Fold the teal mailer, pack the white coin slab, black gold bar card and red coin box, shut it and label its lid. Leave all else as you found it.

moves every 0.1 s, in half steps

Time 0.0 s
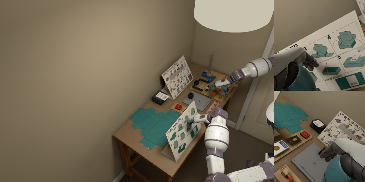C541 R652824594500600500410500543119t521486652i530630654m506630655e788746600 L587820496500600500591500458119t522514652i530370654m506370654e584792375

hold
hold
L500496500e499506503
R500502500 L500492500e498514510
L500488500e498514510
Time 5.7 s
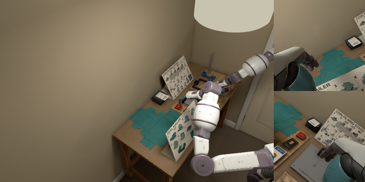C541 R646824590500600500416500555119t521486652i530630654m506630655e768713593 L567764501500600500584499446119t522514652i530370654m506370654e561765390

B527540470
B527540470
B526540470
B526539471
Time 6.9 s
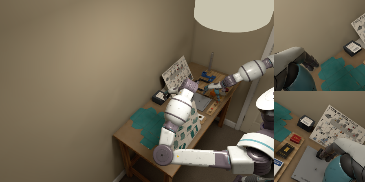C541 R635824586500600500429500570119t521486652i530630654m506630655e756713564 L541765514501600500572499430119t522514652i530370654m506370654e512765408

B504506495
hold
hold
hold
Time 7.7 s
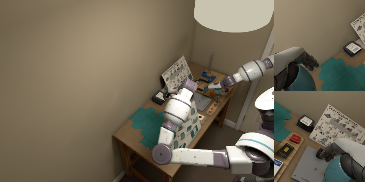C541 R635824586500600500429500571119t521486652i530630654m506630655e755713563 L541765515501600500571499430119t522514652i530370654m506370654e510765409

hold
hold
hold
R501500501
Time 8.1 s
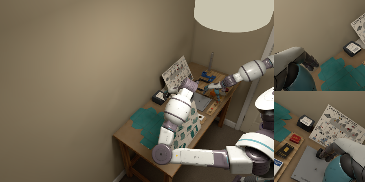C541 R635824586500600500429500571119t521486652i530630654m506630655e755713563 L541764515500600500571499430119t522514652i530370654m506370654e510765409

R504498504
R508498509501500499500
R514496512
R516496515503500497500e516508494
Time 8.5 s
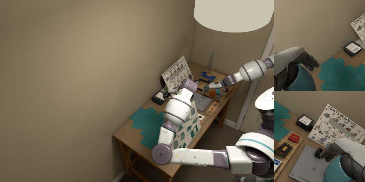C541 R637823588501600501429500571119t521486652i530630654m506630655e757713563 L541765515501600500571499430119t522514652i530370654m506370654e510765409

R519494518503500497500e522510491
R522494521503500497500e523512490
R524494521502500496500e525512488
R527492524503500494500e527516489
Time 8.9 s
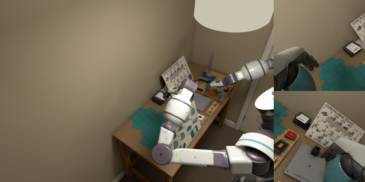C541 R641822591503600502429500570119t521486652i530630654m506630655e762716561 L541765515501600500571499430119t522514652i530370654m506370654e510765409

R528492525503500494500e525516488
R530494524503500494500e529520487
R531498523502498496500e530524486
R530496524502496496500e532528485
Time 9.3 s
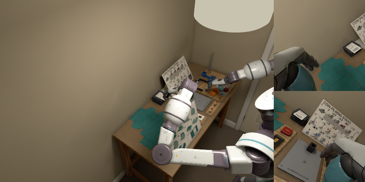C541 R648821597506600504428501570119t521486652i530630654m506630655e768720558 L541764515501600500571499430119t522514652i530370654m506370654e510765409

R531496523500496494500e530532486
R530502518500496494500e529538487
R526498517500494494500e530534486
R523504514499492496500e525540488
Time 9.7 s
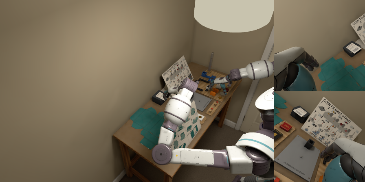C541 R654821601509599505426504567119t521486652i530630654m506630655e774727555 L541765515501600500571499430119t522514652i530370654m506370654e510764408

R519506512499492496500e523546490
R515504511497490497500e520548490
R511510503496488496500e517552492
R504510502497486497500e513552494
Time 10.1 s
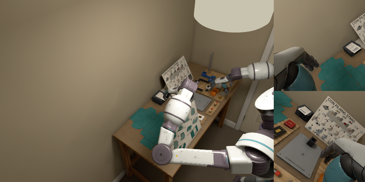C541 R657823602511599503421507561119t521486652i530630654m506630655e778737553 L541765515501600500571499430119t522514652i530370654m506370654e510765409

R499506501497484497500e508554500
R493508498496482498500
R486512494494480500500
R479508495496478501500e496556504 Le499500499
